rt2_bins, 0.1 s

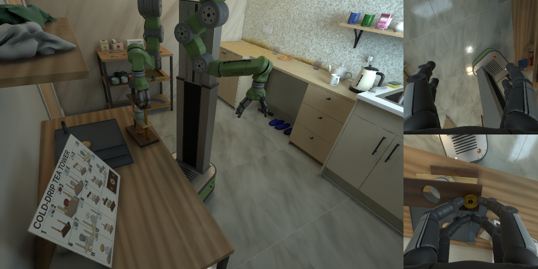R 371 -20 255, 0 -1 -100, 23 97 0, 20, tips 18 -18 146, 18 18 146, -18 5 142, -18 -6 142. L 53 464 237, 0 0 -100, 67 -74 0, 126, tips 18 74 147, 18 -74 147, -18 -74 147, -18 74 147. Base. Camera 1074 766 791, -71 -42 -57, -54 84 7

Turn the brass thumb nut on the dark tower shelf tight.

0 128 127 128 128 128 114 245 128 128 128 128 128 128 128 128 128 128 128 128 128 128 128 128 128 128 0 128 128 128 128 128 128 128 128 128 128 128 128 128 128 128
